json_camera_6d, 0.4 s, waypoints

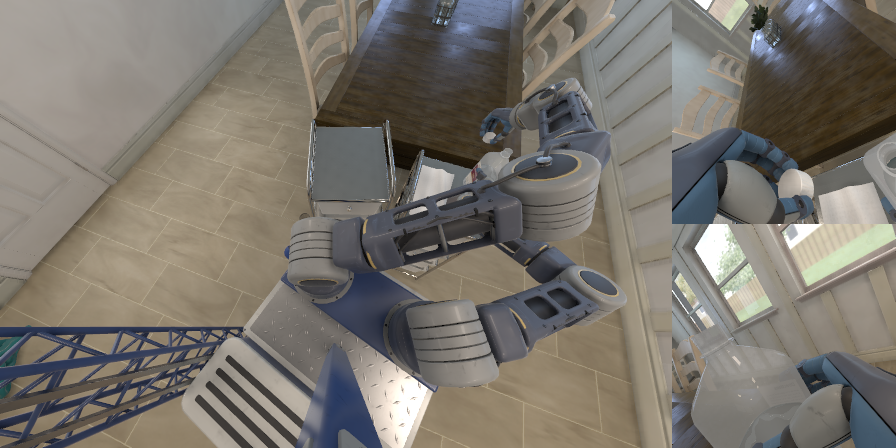R 556 -183 798, 20 -79 57, 98 19 -9, 70, tips 12 -4 105, 18 80 106, 3 76 106, -11 76 103. L 477 -270 686, 0 41 91, 9 91 -41, 23, tips 12 -22 104, 18 -57 105, 4 -58 106, -10 -50 102. Camera 1521, 0 -42 -91
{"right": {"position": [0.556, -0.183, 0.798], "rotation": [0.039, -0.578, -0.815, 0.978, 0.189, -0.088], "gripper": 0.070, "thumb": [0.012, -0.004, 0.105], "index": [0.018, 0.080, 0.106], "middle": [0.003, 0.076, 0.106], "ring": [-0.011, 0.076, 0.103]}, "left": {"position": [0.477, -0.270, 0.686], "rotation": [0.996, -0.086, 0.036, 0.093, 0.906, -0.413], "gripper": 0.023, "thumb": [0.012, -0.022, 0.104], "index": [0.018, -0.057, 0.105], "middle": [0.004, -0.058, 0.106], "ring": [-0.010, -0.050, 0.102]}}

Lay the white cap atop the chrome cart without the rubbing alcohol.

{"right": {"position": [0.556, -0.183, 0.798], "rotation": [0.040, -0.579, -0.815, 0.978, 0.190, -0.087], "gripper": 0.055, "thumb": [0.012, 0.008, 0.107], "index": [0.017, 0.074, 0.107], "middle": [0.003, 0.071, 0.105], "ring": [-0.010, 0.073, 0.103]}, "left": {"position": [0.334, -0.288, 0.710], "rotation": [0.996, -0.085, 0.040, 0.094, 0.906, -0.413], "gripper": 0.008, "thumb": [0.016, -0.053, 0.091], "index": [0.017, -0.038, 0.098], "middle": [0.005, -0.043, 0.100], "ring": [-0.010, -0.051, 0.102]}}
